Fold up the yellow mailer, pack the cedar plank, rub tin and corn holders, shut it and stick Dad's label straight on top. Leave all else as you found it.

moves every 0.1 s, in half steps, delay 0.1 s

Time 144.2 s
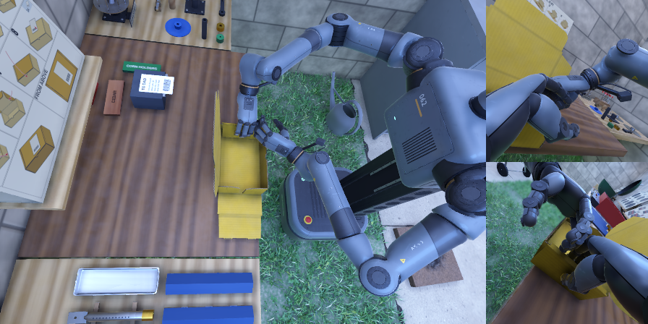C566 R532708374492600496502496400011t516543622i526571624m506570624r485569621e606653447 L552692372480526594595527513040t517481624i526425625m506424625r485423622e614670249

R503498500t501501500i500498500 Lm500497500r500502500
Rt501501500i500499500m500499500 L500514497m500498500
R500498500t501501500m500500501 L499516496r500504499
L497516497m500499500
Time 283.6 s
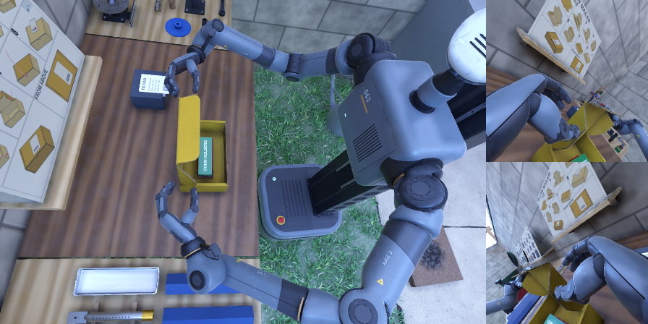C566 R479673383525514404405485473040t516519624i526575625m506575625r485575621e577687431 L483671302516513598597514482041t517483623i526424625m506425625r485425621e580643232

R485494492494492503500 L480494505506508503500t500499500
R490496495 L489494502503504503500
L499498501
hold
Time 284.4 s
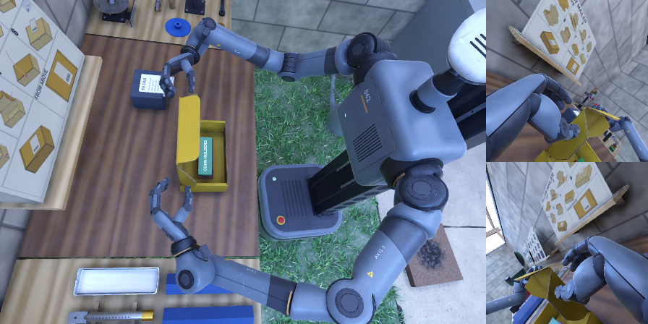C566 R477672382529512405406484470040t516519624i526575625m506575625r485575621e574686430 L480670302520511597596516478040t517482623i526425625m506425625r485425621e576644235

hold
R500500500 L500500500
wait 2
R500500497 L500500503
R502500487 L500500514
R503500477 L499498525
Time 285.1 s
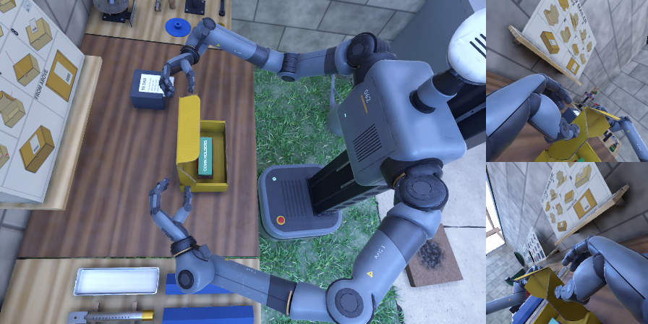C566 R477672381528512405406484470040t516519624i526575625m506575625r485575621e574686429 L480670303520512597596516479040t517482623i526425625m506425625r485425621e576644235

R504500475 L498498530
R502500473 L499500531500502500500
R504500472500494500500 L501500530500508500500
R506500472503486500500 L505500528497514500500
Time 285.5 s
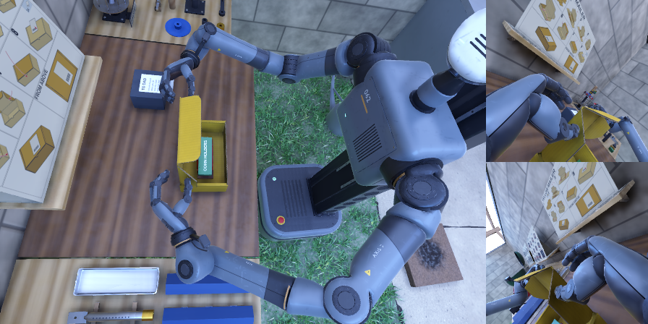C566 R477672375529512405406484469040t516519624i526575625m506575625r485575621e573687427 L480670309521511597596516477040t517482623i526425625m506425625r485425621e574645237

R508500473504484502500t501500500 L505498528496516501500
R509500475503482503500 L506500527497516503500
R512498475503482506500 L509498530497518506500
R513500476503484509500 L512500527496518507500
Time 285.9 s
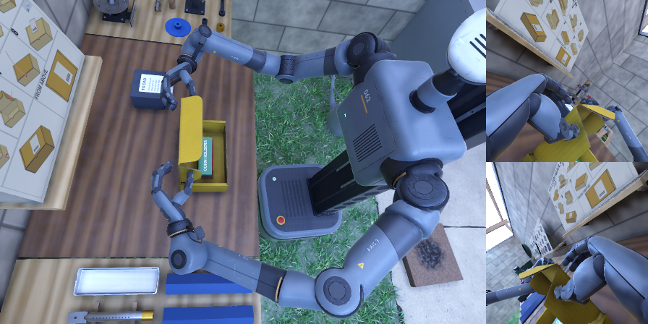C566 R479672370541514410411483457040t517518624i526575625m506575625r485575621e569684425 L482671315533514593592517465041t516482623i526425625m506425625r485425621e569644242

R522504485501490518500 L522502518495512518500
R533506497501496530500 L532506508498504530500
R540508501500500535500 L538508503499500537500t501499501
R540510501499502537500 L538510503499498537500
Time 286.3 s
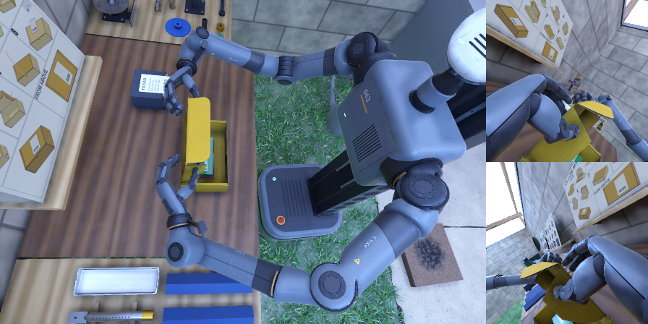C566 R485673368544523413419469451040t517518624i526575625m506575625r485575621e572687425 L487672318537522590585531457040t517482623i526425625m506425625r485425621e571646240

R537512501498500535500t500500499 L537512501499498537500
R534514501498500535500t499500499 L534514501499500537500t500499500
R534518501499500537500i500499500 L532518502498500535500
R534520501499500537500 L532520502498500535500e519512488
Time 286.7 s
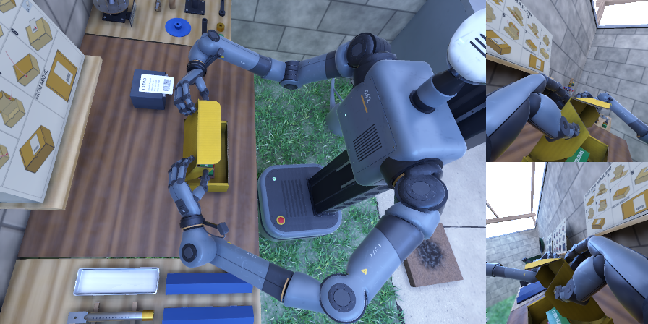C566 R492676368537531412428450452041t518518623i526576625m506575625r485575621e577690424 L494674318530532590575551458040t518481624i526425625m506425625r485425621e575649237

R530524502499500537500t499501500i500497499 L531522501499500537500t499500500
R527526505498500535500 L528524498499500537500
R527528508498500535500t499500501i500498500r500498500 L527528497498500535500
R527530511499500537500t500504500i500496500m500498500r500494500 L524528496499500534500t498500499i500501500
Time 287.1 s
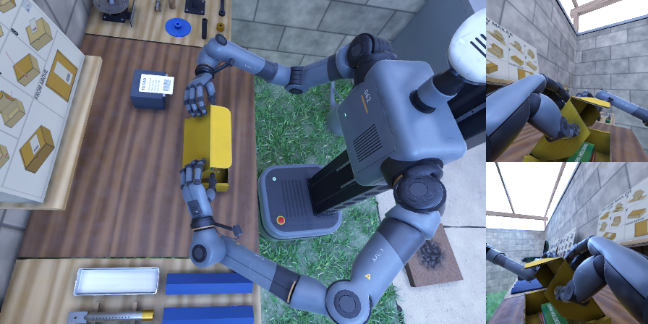C566 R499681369525540412447429453041t517518623i526576624m506575625r485575621e585695422 L501680318518541590555571456040t518481624i526424625m506425625r485425621e581653234

R524532513499500537500t500506500 L523530495499500537500
R518530516499500534500i500494499 L521528494499500534500
R511518512499498520500t500505499m500498499r500498500 L513518496499500520500
R504506504t500503500r500498500
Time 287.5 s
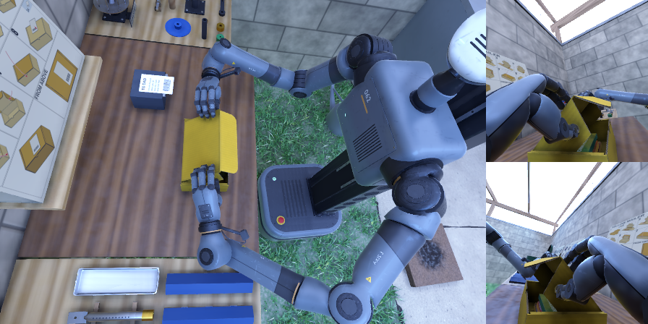C566 R503688372514545412468418454036t517522623i526576625m506573625r485569621e588697421 L506686317507545589536582456040t516482623i526425625m506425625r485425621e584657234

Rt500501500m500499500 L500500500
Rt500499501i500496500
Rt500498500i500497500
Lt501500501
Rt500498500 L503496500500500492500t501505501i500495500m500495500r500495500
L507490499501502477500t501505500
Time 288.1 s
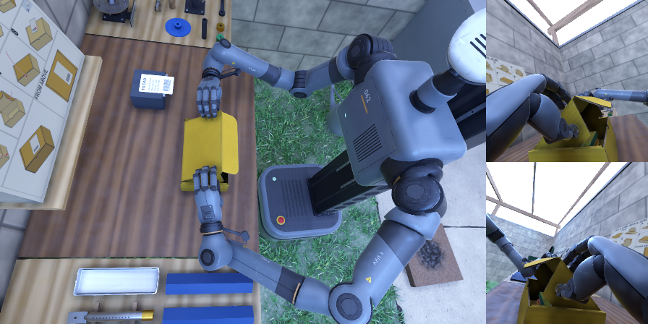C566 R504688372514545412468417453035t517522623i526576625m506572624r486568621e588697421 L506686317507545589535583456040t516482623i526425625m506425625r485425621e584657234

L511484498501504466500
Rt500498500i500499500m500503500r499508500 L511482498501502463500m500498500
Rt500498500 L513482499501502463500
Rm500503500 L511480500500500465500
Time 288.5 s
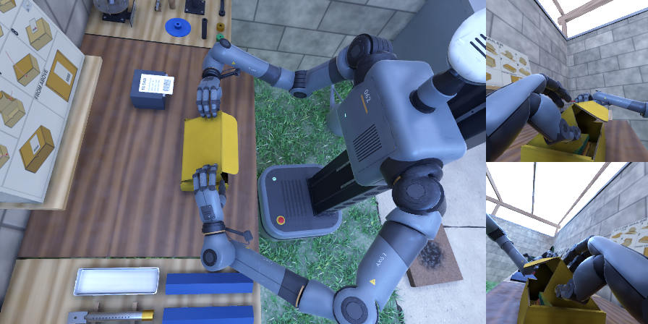C566 R504688372514545412468417453038t517520623i526576625m506573624r485571621e588697421 L509683316520541589555571456050t517486623i527420625m506420625r484420621e586652231

Rr500502500 L511480500500500465500
L514480500501500463500
Ri500498499 L513478502500500465500
L513478502498500463500
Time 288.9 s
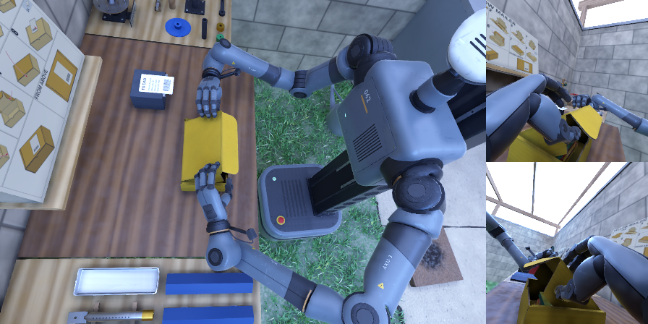C566 R504688372514545412468417453040t517519623i526576625m506575624r485575621e588697421 L512678316530534589572553456050t517486623i527420625m506420625r484420621e588647227

Ri500497499 L512480510498496466500
L511486526498490474500
L509494544496484484500
Ri500497500 L502500561496478496500
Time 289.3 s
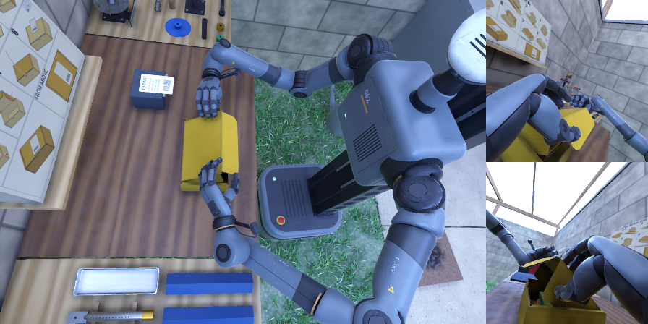C566 R504688372514545412468417453040t517519623i526576624m506575624r485575621e588697421 L514674319533528590583536458050t517487623i527420625m506420625r484420621e590643226

R483490502506500503500 L503510555496480507500
R453474506513496507500 L508524531497488520500
R432474501521494511500 L507522510498494524500e514534503
R425490491529492514500i500501500 L503514503e507514502
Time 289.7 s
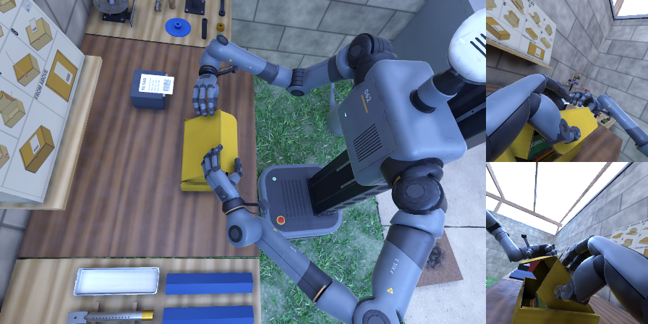C566 R499686373514549414471419449039t517519623i526573624m506575624r485575621e583694422 L515676330520532593586539468050t517487623i527420625m506420625r484419621e593650226

R424502486531492515500
R424504486532492517500 L500504500
R427506484532492517500
R431510480532494517500 Lr500502500
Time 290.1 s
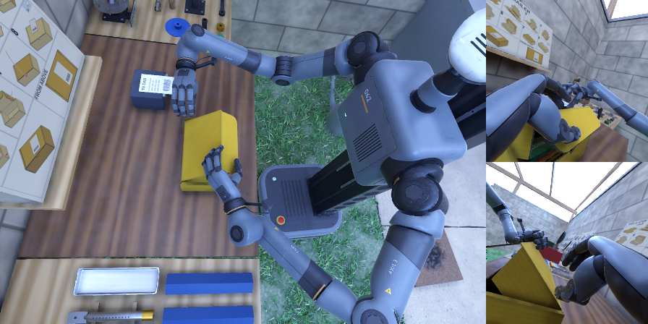C566 R480686371513570430485432428039t517519623i526574624m506575624r485575621e559677420 L515678330517533593584544469050t517487623i527420625m506420625r484419621e593651226

R446520463532494517500
R468532442532492517500
R485544426531494515500
R501550417529494514500 Lr500502500
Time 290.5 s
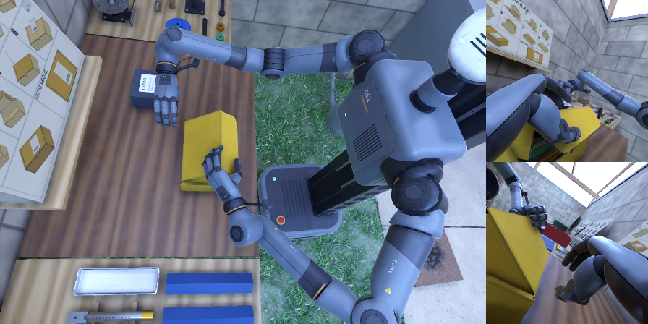C566 R470692362508586450497450414039t517519623i526574624m506575624r485575621e550668413 L515678330517533593584544469050t517487623i527420625m506420625r484419621e593651226

R509552420525494512500
R513550430518496510500
R517542448510498507500 L497508500500500506500
R521530469 L489516500499500517500r500503500
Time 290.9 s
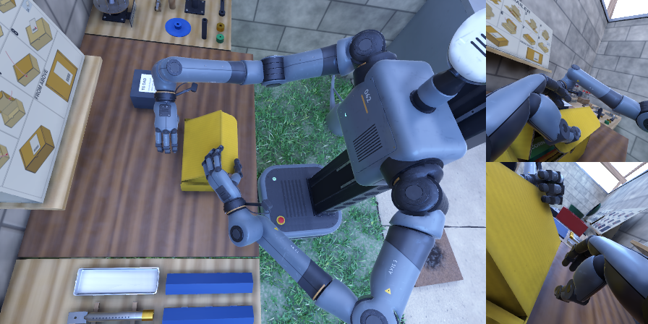C566 R472704346503594465505465407039t517519623i526574624m506575624r485575621e551671406 L515678330517533593584544469050t517487623i527420625m506420625r484419621e593652226

R517518486501500501500 L483522499499500520500
R510508496 L480524499499500520500
L477522499
L475520499
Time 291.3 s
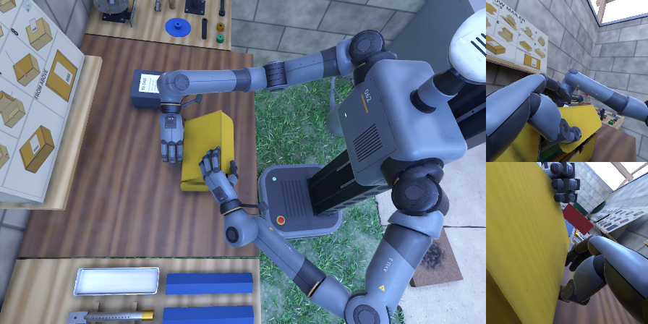C566 R475707343501594466505466406039t517519623i526574624m506575624r485575621e554674406 L512682330512535593577556469051t518487623i527420625m506420625r484420621e591657229

Ri500501500 L480520499499498501500t498498501r500501500
L494524500500498511500
L507528499499500520500
Ri500500501 L513530499498500524500t497498500
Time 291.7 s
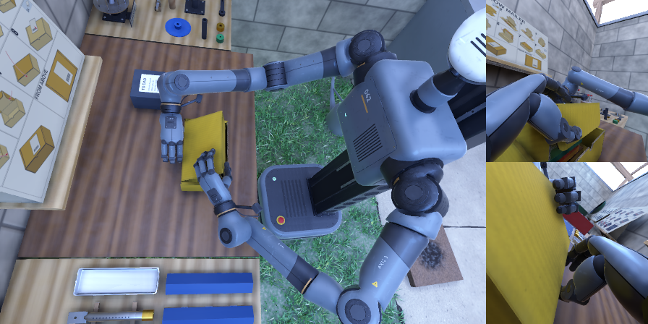C566 R475707343502594466505466406040t517519623i526575624m506575624r485575621e554674406 L509687330510536593574560469051t518487624i527420625m506420625r485421621e591661231

L510526499499500520500r500501500
Lt497499499r500501500
L499506499500500503500t497499499r500501500
L497504500
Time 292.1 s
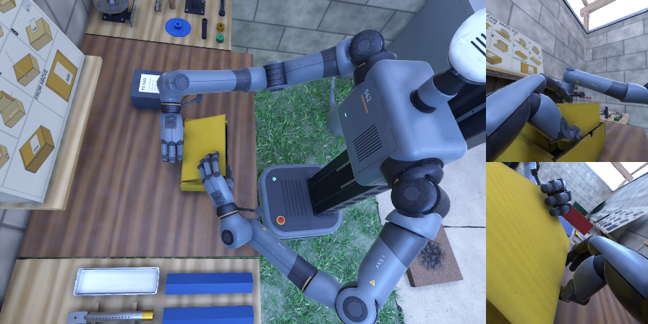C566 R475707343502594466505466406040t517519623i526575625m506575624r485575621e554674406 L511690330506537593566568469050t517486624i527420625m506420625r484420621e592664232

hold
Ri500500499
R497494503497502500500t500502500i500495499m500497500r500497500 L499502499500500497500t497502500i500497500m500497500r500499500
R494464520490508501500t500503500i500496499m500499500r500495500 L500498500500500486500t497509500i501492500m500492500r499492500
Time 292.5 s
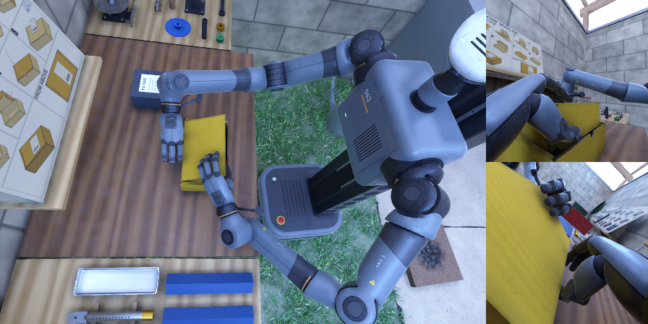C566 R475706344501594465505465406039t517519623i526574625m506575624r485575621e554674407 L511690330506537593567568469050t517486624i527420625m506419625r484419621e592664232

R490432539481514504500t501514498i499491499m500496499e517514542 L504496502501500475500t497513499i501491500m500490500r499489500
R491422549476518506500t502525493i499486497m500493498 L511500503499500473500t498513499m500493500r499489500
R493426554474520508500t500499500i500500501m500498500 L517508503499502479500t500506500r499493500
R498444554471522508500t500499501i500501501m500499501 L520516503500502486500t502500501
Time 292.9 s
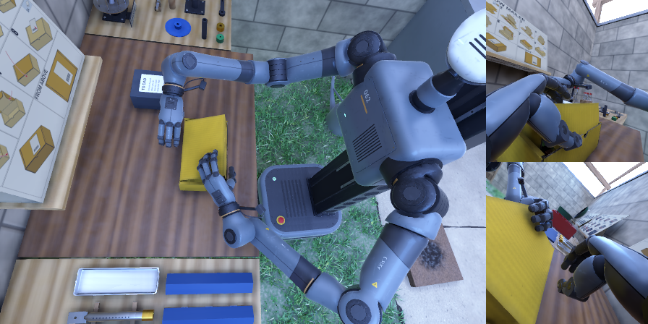C566 R472691353492587451495451413013t518537620i525563623m506569623r485570621e558678415 L513690330512535593578555469072t514500623i527411625m506410625r483404621e592661230

R501464554470522506500t499487504i501507502 L520526503500500494500i500499500r500502500
R504478557470522506500 L518530505t502497500r501506500
R505484555471522508500 L514528506r501507500
R507490554471522508500 L510526505r501509501
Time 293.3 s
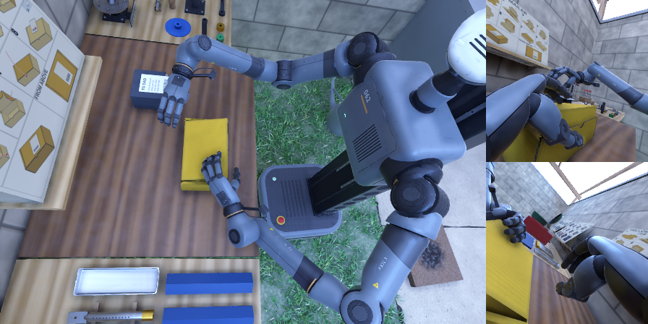C566 R473684364477573436484432428029t517524624i526569625m506570625r485570621e569687420 L517695331513535593579553469070t517496624i527410625m506410625r483403620e595663230

R508490553470522506500i500501500 L506520503r501509501
R508490553470522506500 L504512502r501510501
R508490553471522508500 Lr501508501
R507492551471524508500 Lr501508501
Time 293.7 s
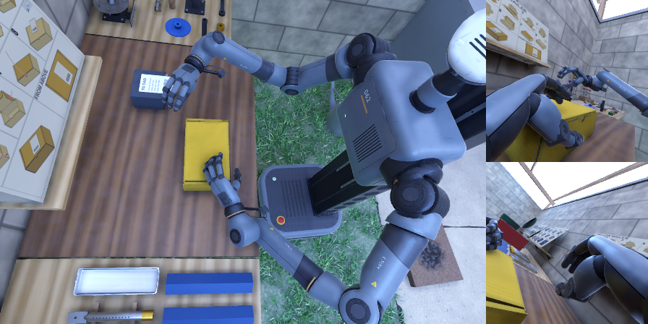C566 R474681375461556427478418448030t517524624i526570625m506570625r485570621e580694419 L517697331513535593579554469069t517496623i527410625m506410625r483407621e595664231

R507496548474524508500 Lr501509501
R507506543483528505500
R507516537491534503500e558522495 Lr501508500
R506522533496536501500e562518505
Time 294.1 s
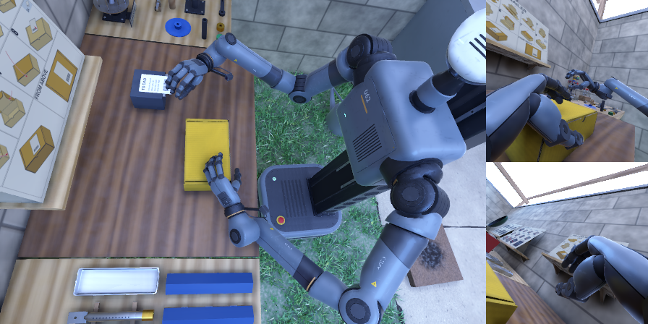C566 R475681384446545429473411464030t517524624i526570625m506570625r485570621e588699416 L517697331513535593579554469069t517496623i527410625m506410625r483409621e595664231

R506524530499536501500e562514510
R505526528500536500500e561512509
R506528527500538500500e557510496
R506528527500538500500e554506499
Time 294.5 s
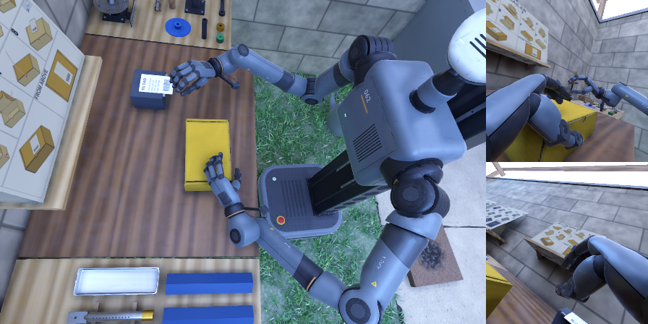C566 R475687392426544449464410475030t517524624i526570625m506570625r485570621e605702417 L517697331513535593579553469069t517496623i527410625m506410625r484411621e595664231

R505528528500536500500e548504501
R503528527500536500500e542502501
R503528527500538500500e538504491
R505526528500538500500e531510457 Lr500505500
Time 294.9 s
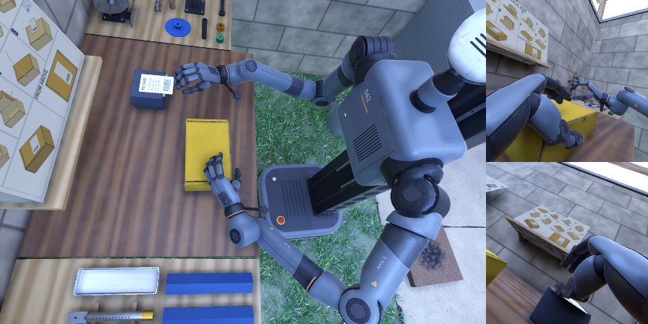C566 R476693400415544472458410486030t517524624i526570625m506570625r485570621e614703417 L517697331513535593579553469069t517496623i527410625m506410625r484411621e595664231

R505526526499538501500e521514411
R502528526500538500500e513510391 Lr500504500
R502528526500536500500e506502404
R501516516500522500500e502498443
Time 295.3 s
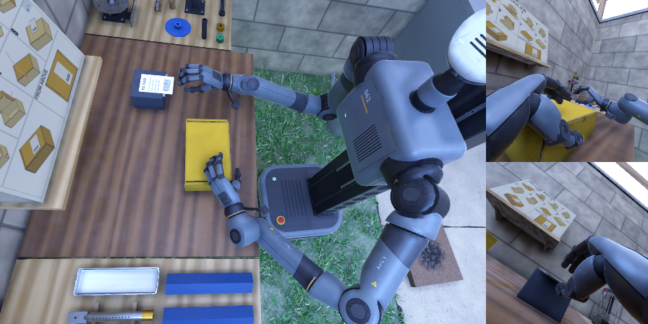C566 R477699406410543496457410498030t517524624i526570625m506570625r485570621e618705398 L518697331513535593579553469069t517496623i527410625m506410625r484411621e595664231

R500506506
L500504500
Lr500504500
R496500498t500504500i500497500m500497500r500497500 L500500500t500497500i500502500m500503500r500502500
